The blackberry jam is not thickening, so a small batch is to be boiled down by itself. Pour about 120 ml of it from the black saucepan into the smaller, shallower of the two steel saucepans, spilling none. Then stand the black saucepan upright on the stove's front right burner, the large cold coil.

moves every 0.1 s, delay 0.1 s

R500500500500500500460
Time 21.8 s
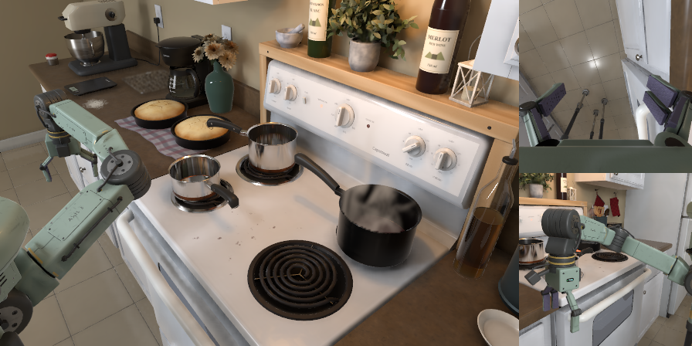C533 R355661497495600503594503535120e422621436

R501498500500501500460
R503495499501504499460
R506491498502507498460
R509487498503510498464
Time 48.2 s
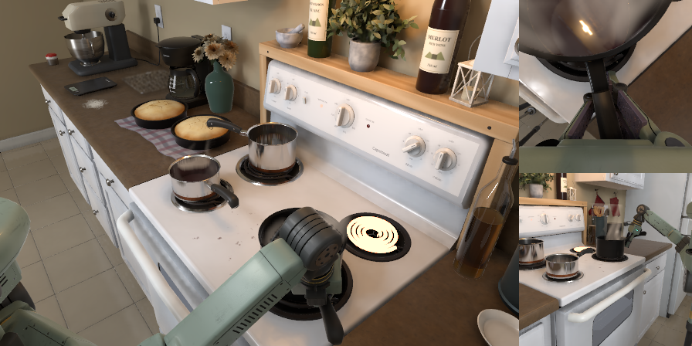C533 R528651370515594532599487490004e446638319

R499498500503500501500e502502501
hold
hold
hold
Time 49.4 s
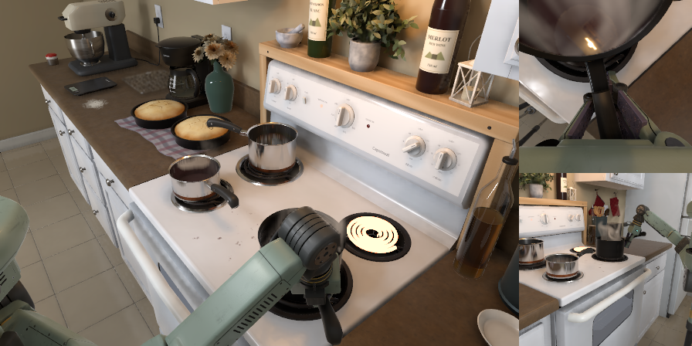C533 R528652370516594531599487490006e446639320

R500501500
hold
hold
hold
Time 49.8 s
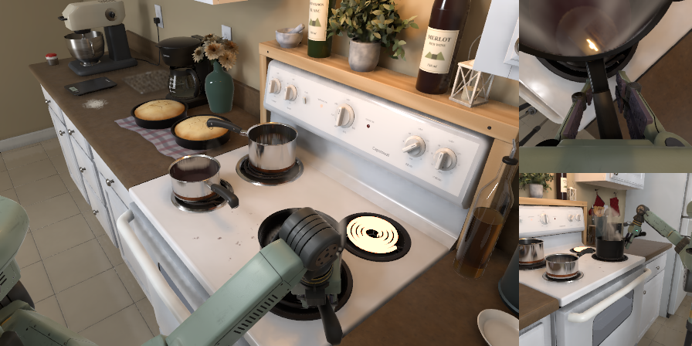C533 R528652370515594532599488490038e447639320

hold
R499495498500500500514
R498487495
R496474491500500500527
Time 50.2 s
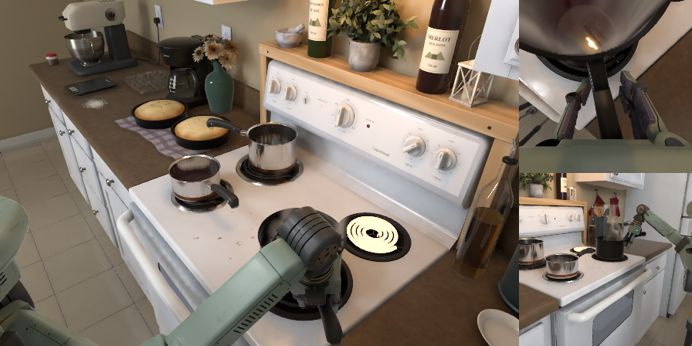C533 R527650370515594532599488490050e447639320

R494460487e494471503
R492452487497500498527e492467504
R489453491493501494500e493474503
R489463498490502491524e497487502
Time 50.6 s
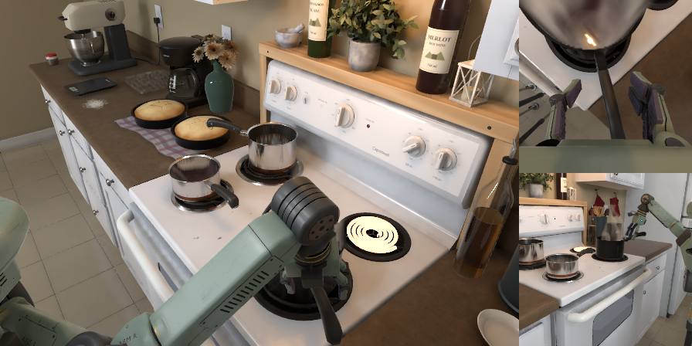C533 R525633364517594529598485490083e445628321

R491473503488503489500e499495501
R492480507487503488521e499497500
R492482508486503488500e499497501
R492484506488503489514e501498502
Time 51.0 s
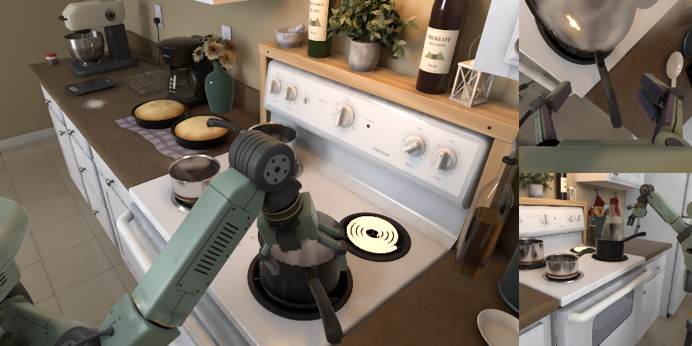C533 R520621366534593511594467491109e443625321

R494488505491502492500e499496501
R497494503495501496500
hold
hold
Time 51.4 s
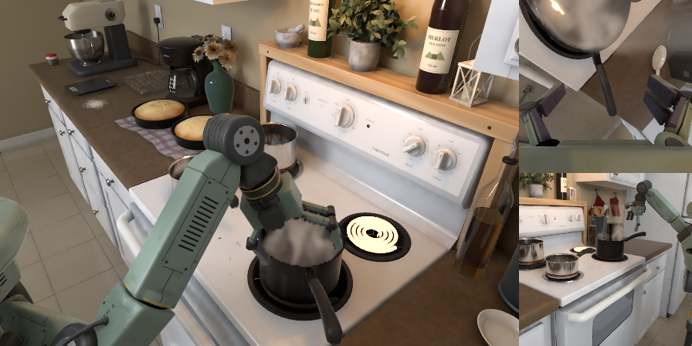C533 R518617368544590500590456493120e443623322

hold
hold
hold
hold
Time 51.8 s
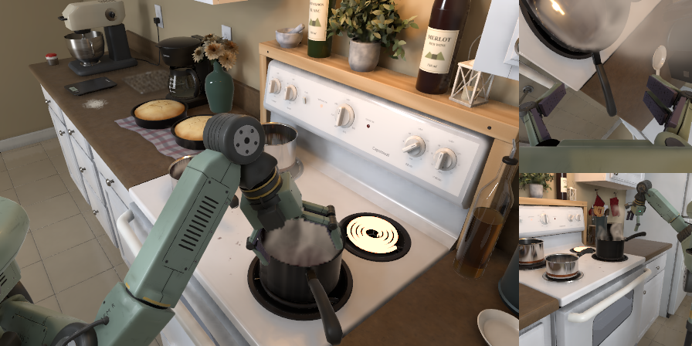C533 R518617368544590500590456493120e443623322

R501500499
hold
hold
hold
